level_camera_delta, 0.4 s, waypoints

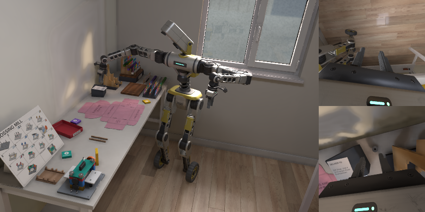R -486 968 2449, -17 98 4, 25 0 97, 40. L 408 843 1771, -1 100 1, -52 0 -86, 40. Base. Camera 1072, 3 44 90, 100 -6 0

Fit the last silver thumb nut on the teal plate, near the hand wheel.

R493556515 L500500500 B500500500
